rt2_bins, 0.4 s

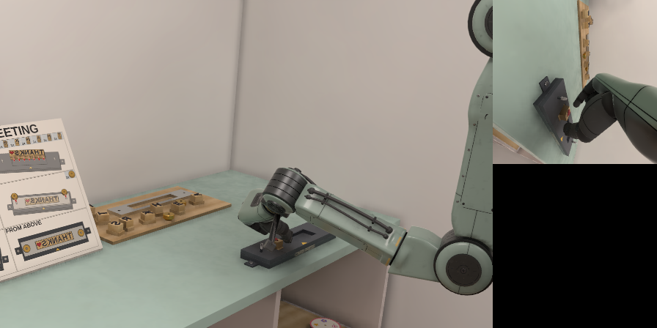R 527 -52 52, 3 -76 -65, 100 4 0, 26, tips 20 25 148, 20 88 150, 8 52 81, -14 51 72. Base. Camera -299 1103 585, 60 -75 -26, -76 -64 8

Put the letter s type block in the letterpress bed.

0 152 144 143 151 129 133 195 128 128 128 128 127 128 128 128 130 129 126 132 128 128 128
